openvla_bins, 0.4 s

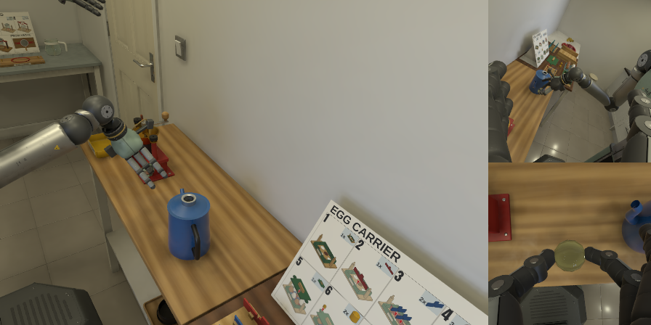R -296 11 1038, 33 62 71, 58 47 -67, 29, tips 0 -24 144, 23 80 144, 0 23 146, -23 89 140. L -542 -539 1111, 61 56 -56, -63 -7 -77, 126, tips 0 76 145, 23 -74 147, 0 -74 147, -23 -74 147. Base. Camera 773, 7 -84 -54

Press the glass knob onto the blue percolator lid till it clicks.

180 134 75 125 173 158 28 128 128 128 128 127 129 128 128 128 128 128 128 128 128 128 128 128 128 255 128 128 128 128 128 128 128 128 128 128 128 128 128 128 128
